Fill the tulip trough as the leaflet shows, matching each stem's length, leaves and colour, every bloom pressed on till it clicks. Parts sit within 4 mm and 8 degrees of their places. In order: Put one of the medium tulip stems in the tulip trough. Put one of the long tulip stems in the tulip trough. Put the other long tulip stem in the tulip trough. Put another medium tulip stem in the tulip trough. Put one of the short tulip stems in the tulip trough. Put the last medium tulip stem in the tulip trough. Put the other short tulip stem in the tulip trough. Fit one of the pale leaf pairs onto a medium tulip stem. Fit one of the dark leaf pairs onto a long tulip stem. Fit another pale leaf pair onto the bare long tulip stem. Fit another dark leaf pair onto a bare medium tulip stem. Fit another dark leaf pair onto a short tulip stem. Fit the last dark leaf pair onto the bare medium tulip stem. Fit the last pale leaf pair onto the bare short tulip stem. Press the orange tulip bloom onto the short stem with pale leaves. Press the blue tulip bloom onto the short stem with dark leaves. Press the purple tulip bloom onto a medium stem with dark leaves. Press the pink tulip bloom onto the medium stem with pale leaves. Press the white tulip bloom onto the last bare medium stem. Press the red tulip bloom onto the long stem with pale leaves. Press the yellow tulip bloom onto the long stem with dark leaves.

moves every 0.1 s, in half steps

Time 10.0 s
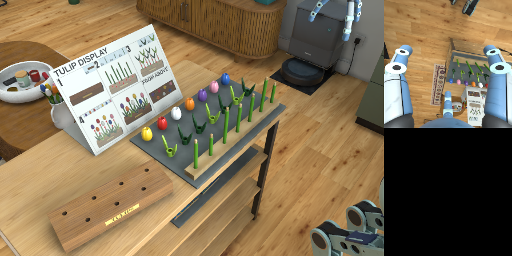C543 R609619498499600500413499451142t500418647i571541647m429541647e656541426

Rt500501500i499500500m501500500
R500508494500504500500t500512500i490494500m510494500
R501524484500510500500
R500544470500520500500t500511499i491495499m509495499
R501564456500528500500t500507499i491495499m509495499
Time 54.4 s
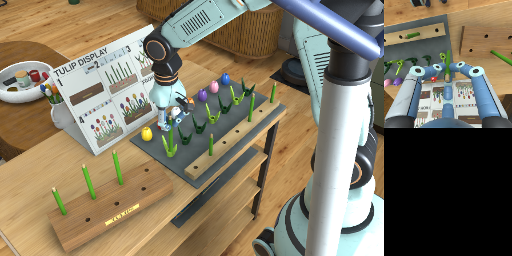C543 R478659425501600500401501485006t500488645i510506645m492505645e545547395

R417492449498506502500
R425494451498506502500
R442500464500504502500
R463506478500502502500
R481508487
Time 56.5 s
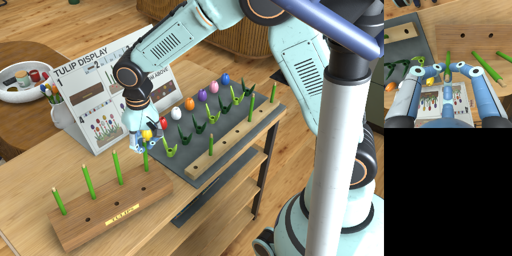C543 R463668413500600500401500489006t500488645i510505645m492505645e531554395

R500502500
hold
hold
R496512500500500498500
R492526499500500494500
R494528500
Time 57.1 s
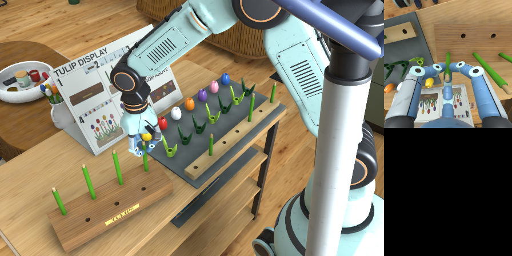C543 R462672413502600500401502489006t500488645i510505645m492505645e528556396

R496522500500500498500t500510494i488492492m511493493
Rt500504498i496497498m504497498
R500502500t500499500i501501500m499500500
Rt500497500i503502500m497502500
Rt500495500i504503500m496502500
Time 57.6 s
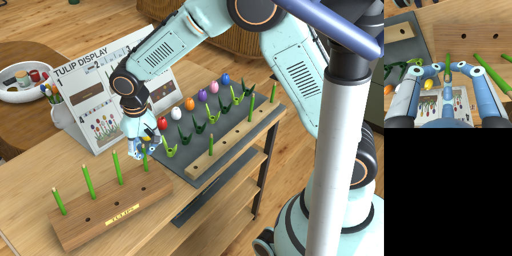C543 R462674413503600500401503489011t500485645i512507645m490506645e526557396

hold
Rt500498500i503502500m496503500
Rt500498501i503502501m495503501
Rt500498501i503502501
Rt500498501m496502501
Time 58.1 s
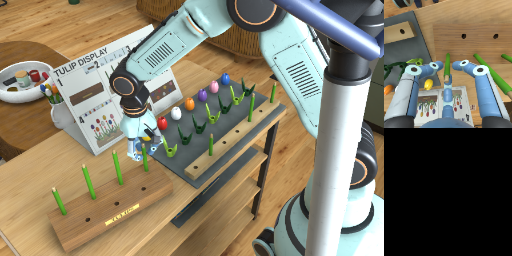C543 R462674413503600500401503489022t500481646i516510646m484509645e526557396

Ri502501501m498501501
hold
Rm499501501
R500498500t500499500
R500482500
R500464502
R504444502
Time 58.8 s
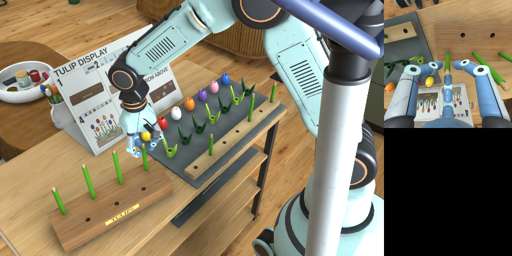C543 R462670413503600500401503489025t500479646i518510646m482511647e528556396

R512434505
R539454517498496500500
R566484528498492500500
R586504538500490500500
R596516540500488500500
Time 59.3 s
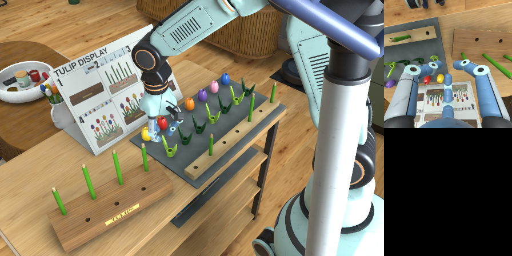C543 R478662420502600499402502483025t500479646i518510646m482511647e541549395

R596522538500488500500
R596522538500488500500
R596522540500488500500
R594522540502488500500
R580524533502490500500
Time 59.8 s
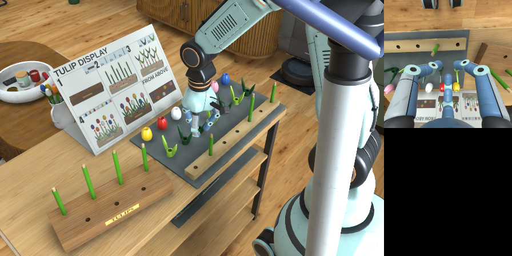C543 R501667431500600499404500473025t500479646i518510646m482511647e552545394

R564524526500492500500
R539520517
R518514507
R504510502
R500504500
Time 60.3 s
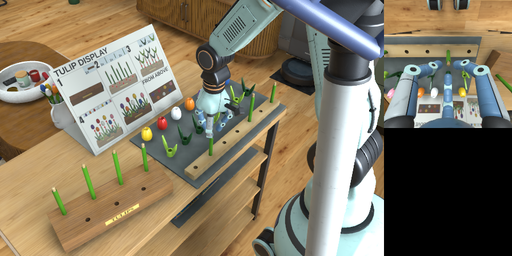C543 R511672435500600499405500469025t500479646i518510646m482511647e553545396

hold
hold
hold
R500512500
R500526498502500500500
R500540498
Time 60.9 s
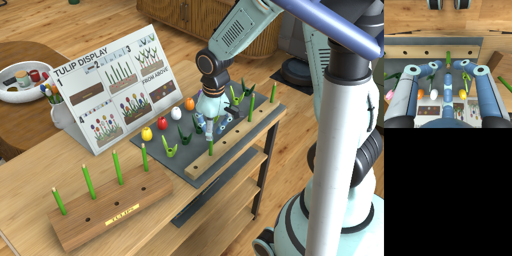C543 R511676434500600500405500469025t500479646i518510646m482511647e552545397

R500548498m501500500
R500542500t500504499i495497498m506496498
R500530500t500502500i499499500m502499500
R500516500t500505498i493496497m507496497
R500504500t500499501i501501501m499500501
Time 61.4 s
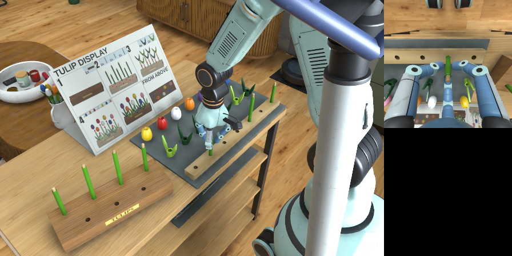C543 R510684434500600500405500469016t500483645i514508645m487508645e546549402

Rt500499501m498501501
Rt500502502i499500502m502499502
hold
Rt500505500i496498500
Rt500506500i496497500m506497500
Rt500506500i496497500m505497500
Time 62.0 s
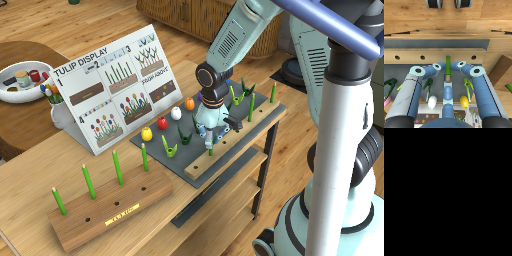C543 R511684434500600500405500469011t500486647i512507647m489507647e546549402

Rt500506499i496497500m506497499
Rt500504497i495497497m506496496
Rt500510494i487492492m513492491
Rt500515491i480489486m520488485
Rt500516491i480489486m520488485
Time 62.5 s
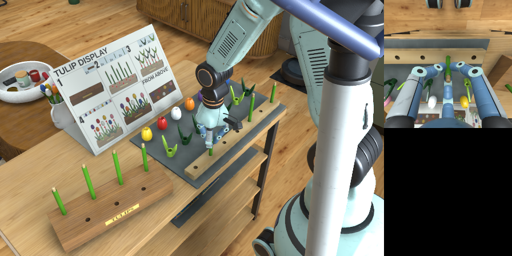C543 R511684434500600500405500469007t500488647i511506647m491505647e546549402

hold
Rm519489486
hold
hold
R500482500
R496462498
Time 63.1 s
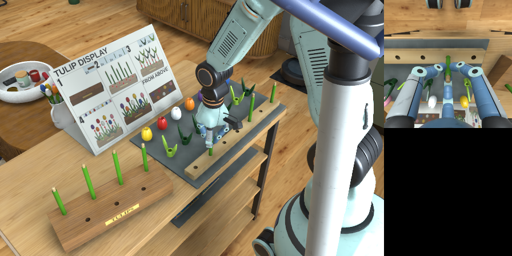C543 R511683434500600500405500469006t500489646i510506646m491505646e547548401

R483446487
R464440474
R439448456500504500500
R422460443500506500500
R414470438500506500500
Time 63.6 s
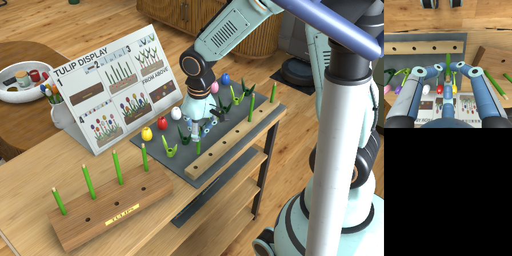C543 R498669425500600501404501472006t500489646i510506646m492505646e551545393

R412476436498506500500
R412478436498506500500
R412476436498506502500
R412476436498506502500
R412478436498506502500
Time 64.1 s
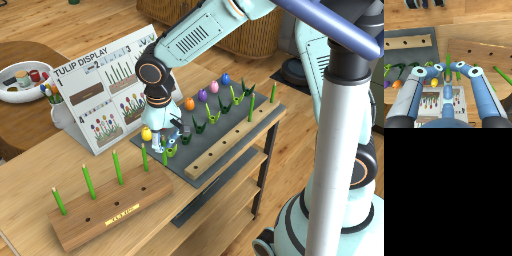C543 R477662409501600501403501477006t500489646i510506646m492505646e542547391

R412478436498506502500
R410476434500506502500
R410476434500506502500
R412478434498508502500
R414478436498508502500
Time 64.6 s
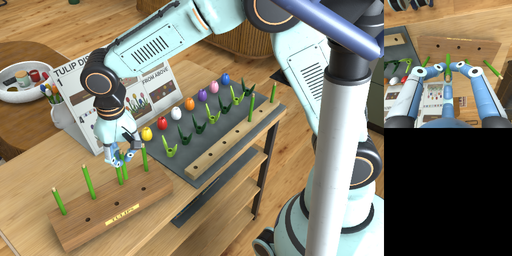C543 R453656391501600501402501483006t500489646i510506646m492505646e528554386

R414478438500506502500
R414490438500506500500
R422506441
R441538456498502502500
R465564476
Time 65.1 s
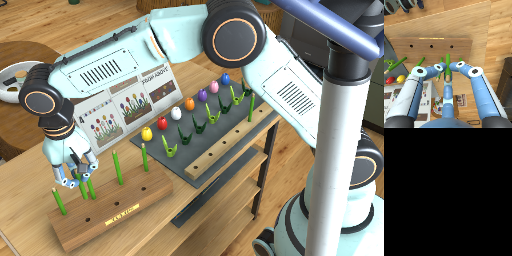C543 R430656373501600500401501488006t500489646i510506646m492505646e512566380

R487562491500502502500
R498548498m518489487
R502532500
R502518502
R500508502
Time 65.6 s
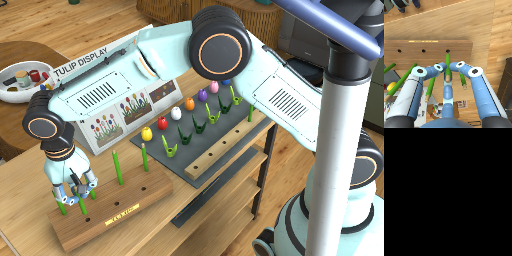C543 R428667372500600500401500489006t500489646i510506646m492505646e507571379

hold
hold
hold
hold
R502512496
R504522494
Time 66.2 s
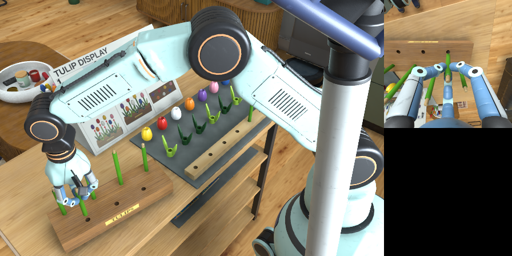C543 R428669372500600500401500489006t500489646i510506646m492505646e507571379

R504524496
R502522498
R500518500
R500516500
R500516500
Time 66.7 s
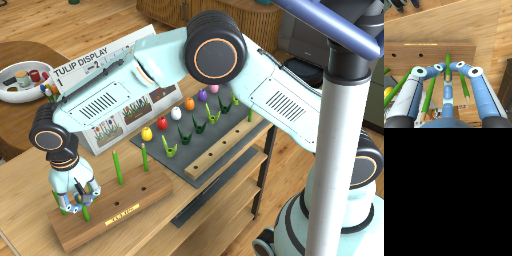C543 R429675371500600500401500489006t500489646i510506646m492505646e506573379

R500514500
hold
R500502500
Ri480490486m518489488
hold
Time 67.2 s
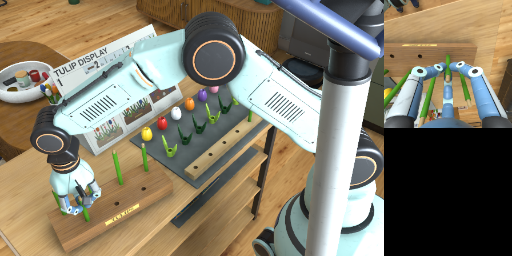C543 R429676371500600500401500489006t500489646i510506646m491505646e505573379

R500502500
R500512500
R498524502498500498500
R498526502
R500522500t500512493i485492490m514492491
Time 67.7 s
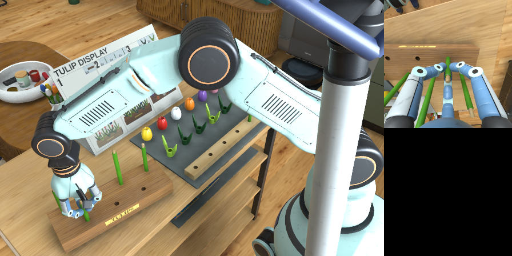C543 R428681371501600499401501489006t500489646i510506646m491505646e503576379

R500512500t500504498i495497497m505497497
Rt500499500i501500500m499500500
Rt500497500i502501500m497501500
Rt500495500i504502500m496502500
Rt500494500i505503500m494504500
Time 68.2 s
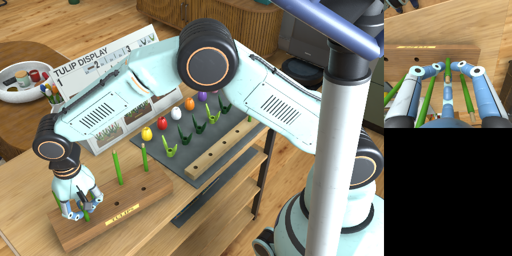C543 R428682371501600499401501489012t500486646i512507646m489506647e503576379

Rt500496500m495503500
Ri502501500m497502500
hold
hold
R500480500t500497500i502501500m498501500
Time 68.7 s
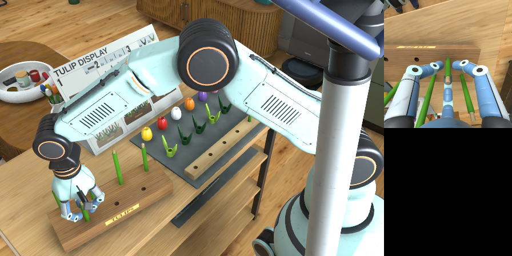C543 R428681371501600499401501489021t500482646i516509646m484509647e503576379

R500458500
R500430500m498501500
R502410502
R509404509
R521412519
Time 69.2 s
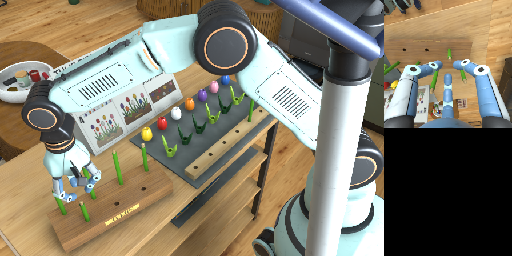C543 R430660373501600499401501489025t500479646i518510646m482510647e510568379

R546436539500498498500
R567462556500496498500
R580484569500496500500
R584500572500496500500
R584506572500496498500
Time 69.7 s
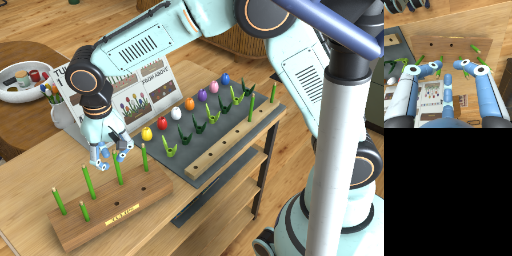C543 R449653390500600499401500486025t500479646i518510646m482510647e526555386

R584506572500496498500
R584504572500496498500
R584504572500494498500
R586506572
R585506574502496500500
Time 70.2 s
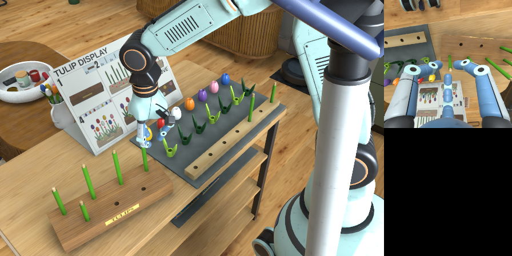C543 R472655409500600499402500482025t500479646i518510646m482510647e542547391

R584504572502496500500
R584506572502496498500
R582506571502496498500
R583504574500496498500
R584504572500496498500
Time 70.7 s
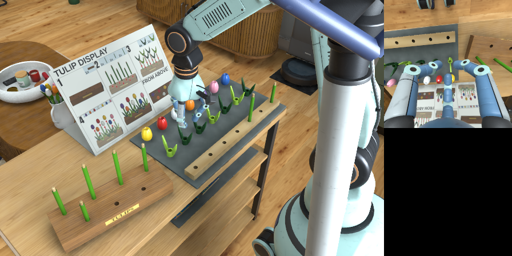C543 R492656428500600499402500478025t500479646i518510646m482510647e554544392

R583506574502494498500
R583506574
R583506574502496498500
R585506574502496498500
R585506574502496498500
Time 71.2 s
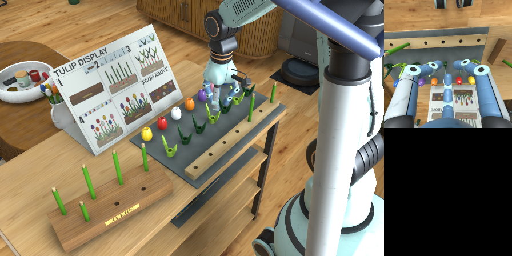C543 R515658448500600499404500474025t500479646i518510646m482510647e558543394

R583506574500496498500
R583506574500496498500
R583506574502496498500
R582510571502496498500
R572518565502496498500
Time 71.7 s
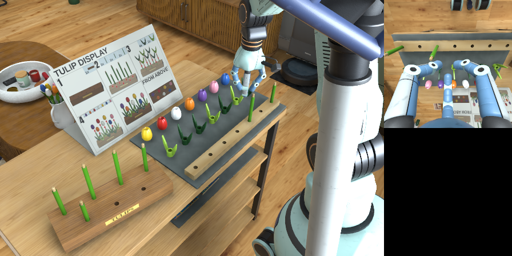C543 R540660469500600499405499469025t500479646i518510646m482510647e559545402

R555524552
R532522530
R513518511
R502512504
hold
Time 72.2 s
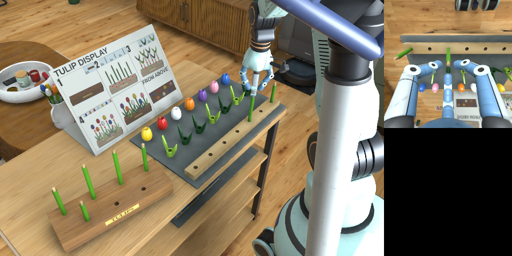C543 R546664475500600500405500469025t500479646i518510646m482510647e560547409

hold
hold
hold
R500512498
R500526498
R500540500
